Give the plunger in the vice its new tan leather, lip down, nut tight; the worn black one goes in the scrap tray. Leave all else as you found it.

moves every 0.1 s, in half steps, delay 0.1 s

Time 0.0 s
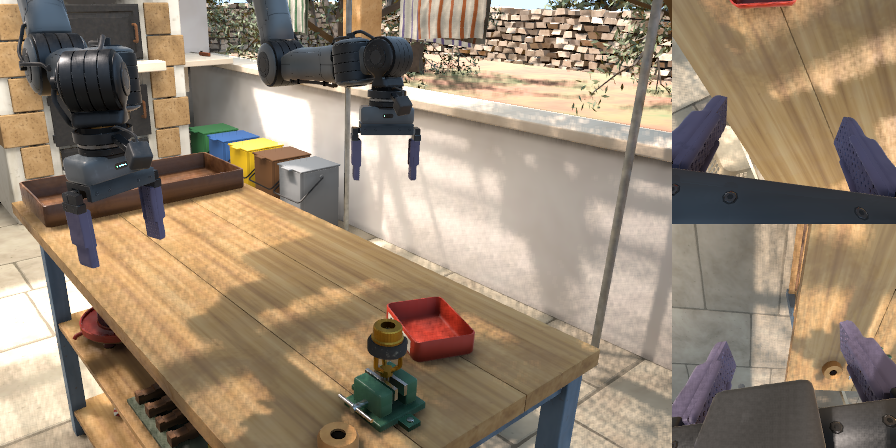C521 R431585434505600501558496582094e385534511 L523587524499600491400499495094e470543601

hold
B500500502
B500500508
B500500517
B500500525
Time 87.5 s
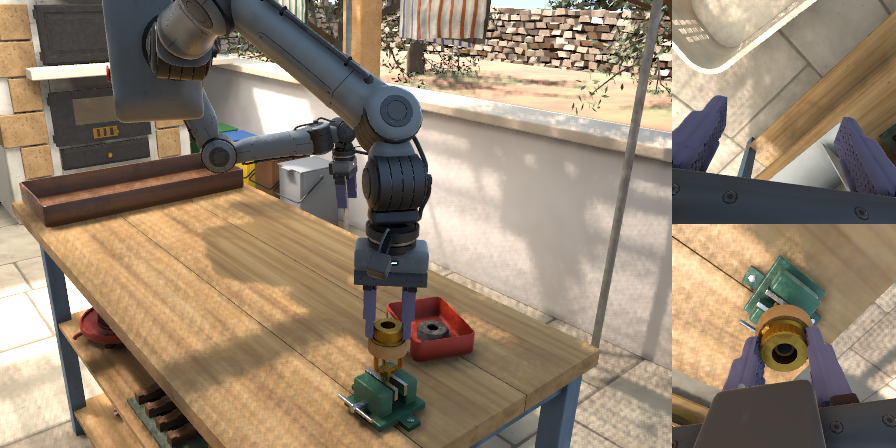C521 R518616434500600500596500471039e461506465 L510654686508600496470499405094e420611663

R501500502500614500500
R501500502500614500500
R500500500500614500500
R500500500500614500500
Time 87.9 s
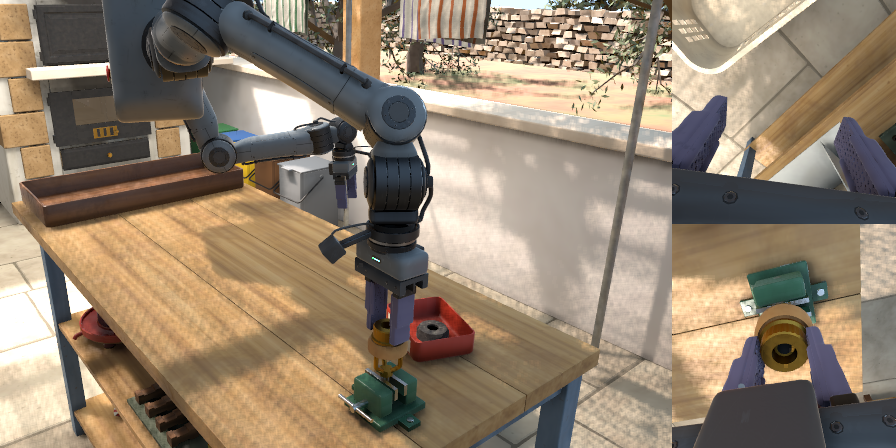C521 R518616434499600500539500408039e457513462 L510654686508600496470499405094e420611663

R500500500500614500500
R501500502500614500500
R500500500500614500500
R500500500500612500500
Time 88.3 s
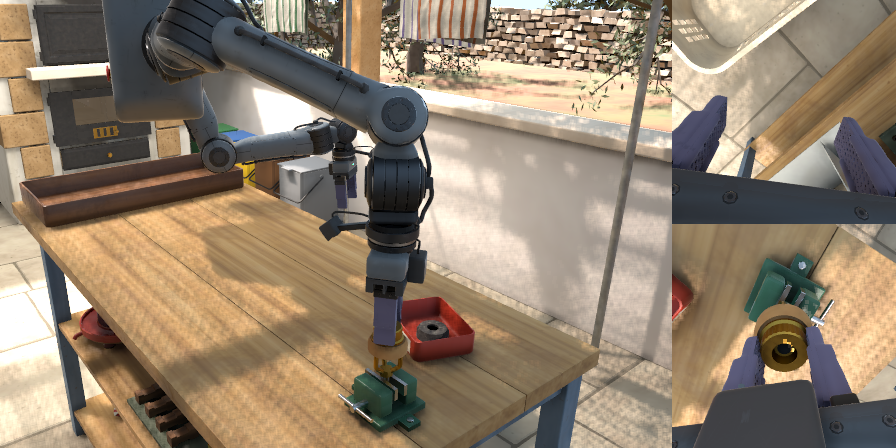C521 R518616434499600500465500406039e456516461 L510654686508600496470499405094e420611663

R500500500500596500500
R502500499500578500490
R502500499500562500490
R500500500500546500490
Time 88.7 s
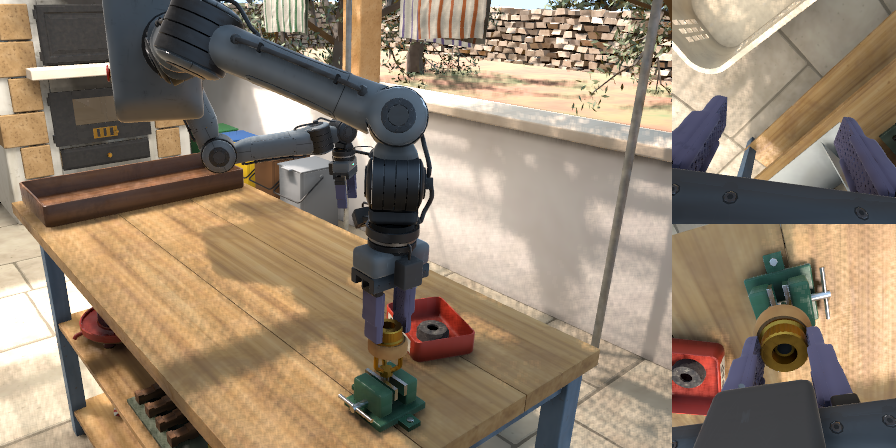C521 R518616434500600500412500452039e455519460 L510654686508600496470499405094e420611663

R500500500500526500490
R500500500500510500490
R500500500500504500490
R500500500500504500490
hold
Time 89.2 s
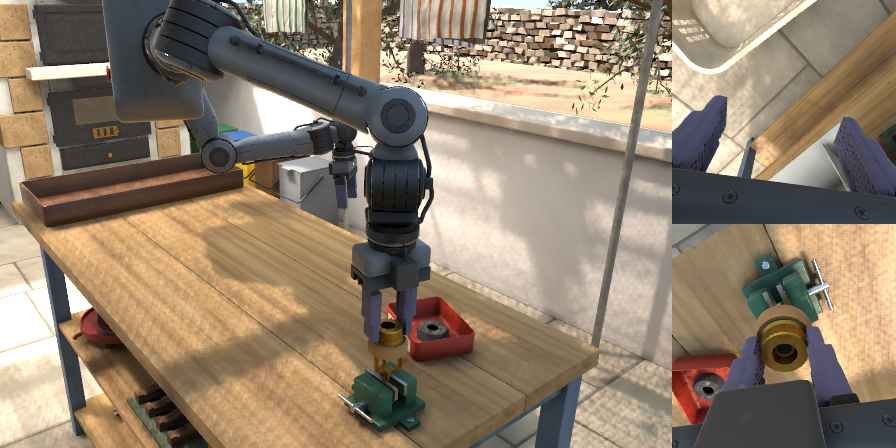C521 R518616434500600500408500461039e455520460 L510654686508600496470499405094e420611663

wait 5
R500500500498526501500
R500500500498546501500
R500500500500534500500
hold
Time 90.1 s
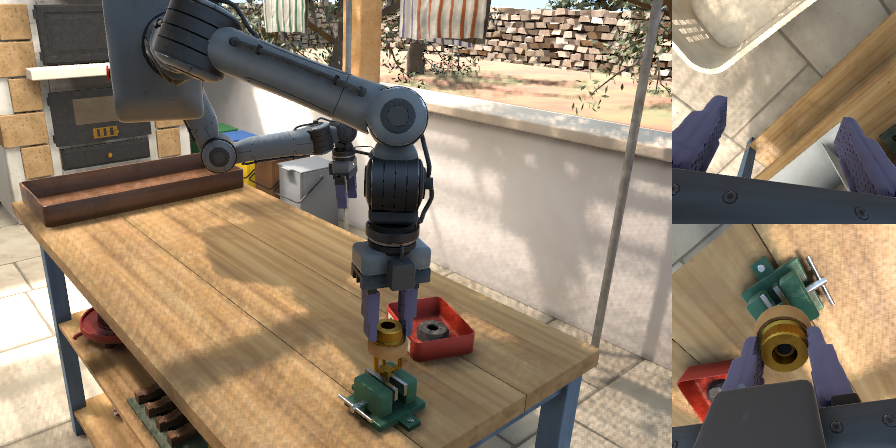C521 R518616434500600500402500480040e454520460 L510655686508600496470499405094e420611663

hold
R500500500500502500522
hold
hold
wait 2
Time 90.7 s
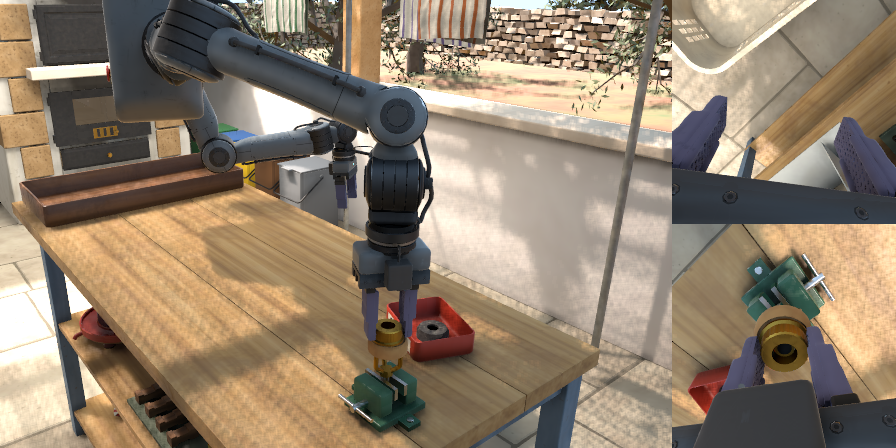C521 R518616434500600500402500482042e454520460 L510654686508600496470499405094e420611663

hold
R500498500500498500507
R500480500500482500500
R500460500497464499508
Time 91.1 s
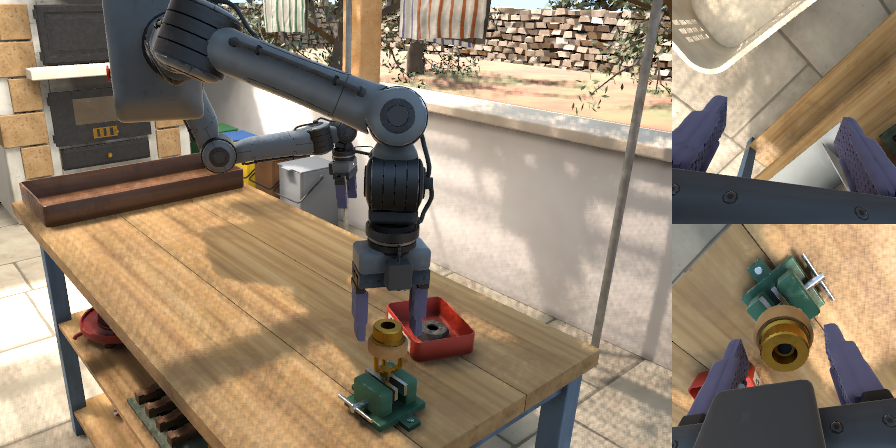C521 R518615434500600500402500480069e454519460 L510654686508600496470499405094e420611663

R499450503492446498500
R498450508487432499504
R494460513477424498500e469436508
R493470519468422499503
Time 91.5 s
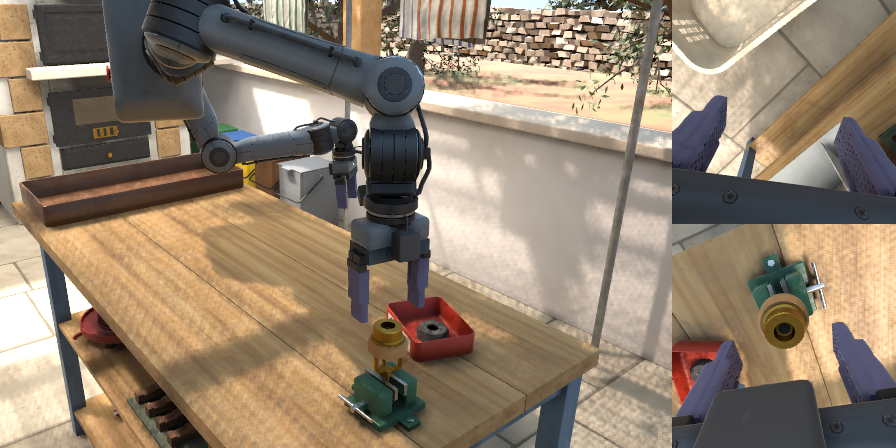C521 R518605435502600493420497440081e449508461 L510655686508600496470499405094e420611663

R491476523463420502500
R493478522461422506504
R491476520459424510500
R493476522456424517503
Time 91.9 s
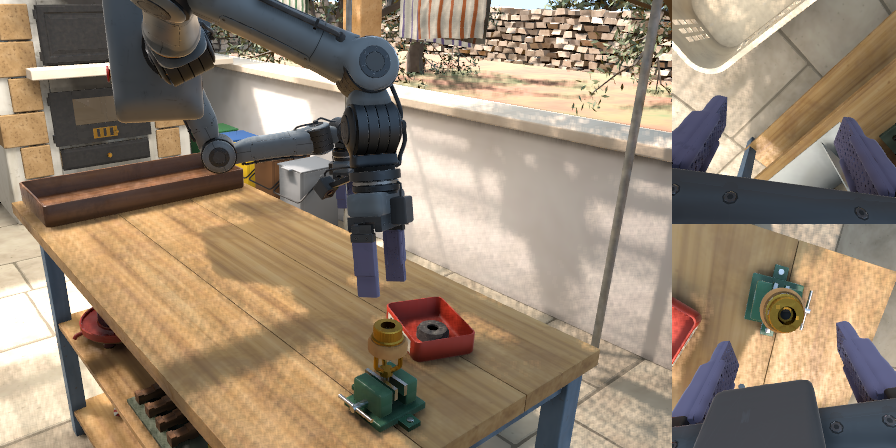C521 R516599440511594468468473409088e444496464 L510654686508600496470499405094e420611663

R493476522455428522500
R493476522454432525503
R493478519460442523500
R494484513468458521500
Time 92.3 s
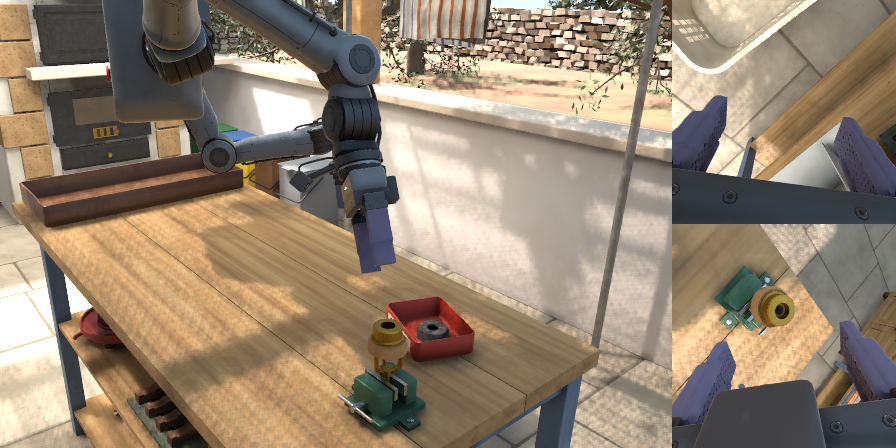C521 R514594445520582446524443422094e446490468 L510654686508600496470499405094e420611663

R497492507482478512500
R499496503493492504500
hold
hold
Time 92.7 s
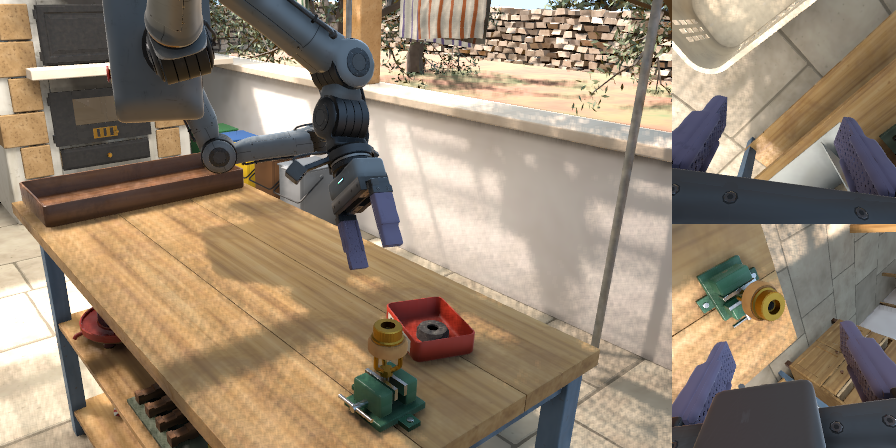C521 R514592446522577440540436434094e447489469 L510654686508600496470499405094e420611663

R500502500
hold
hold
hold
